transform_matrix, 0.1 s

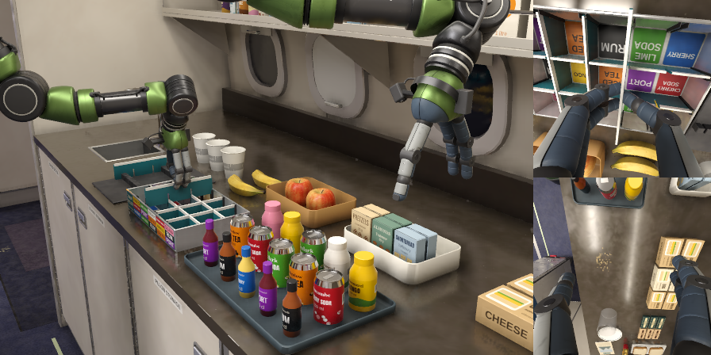R 501 -733 305, 0 0 -100, 100 0 0, 126, tips 0 -75 146, 12 74 147, -12 74 147. L 546 25 93, -1 -11 -99, 15 98 -11, 0, tips 0 7 144, 12 -7 146, -12 -7 146. Base. Camera -192 -1174 579, 62 72 -32, 76 -65 -1
right matrix: 0.001 1.000 -0.002 0.501 1.000 -0.001 0.003 -0.733 0.003 -0.002 -1.000 0.305; gripper: 0.126; thumb: 0.000 -0.075 0.146; index: 0.012 0.074 0.147; middle: -0.012 0.074 0.147
left matrix: -0.988 0.152 -0.013 0.546 0.152 0.982 -0.108 0.025 -0.004 -0.108 -0.994 0.093; gripper: 0.000; thumb: 0.000 0.007 0.144; index: 0.012 -0.007 0.146; middle: -0.012 -0.007 0.146
base: 0.000 0.000 0.000

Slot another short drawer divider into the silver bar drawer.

left matrix: -0.988 0.153 -0.009 0.545 0.153 0.983 -0.100 0.025 -0.006 -0.100 -0.995 0.074; thumb: 0.000 -0.018 0.130; index: 0.012 0.015 0.134; middle: -0.012 0.016 0.133
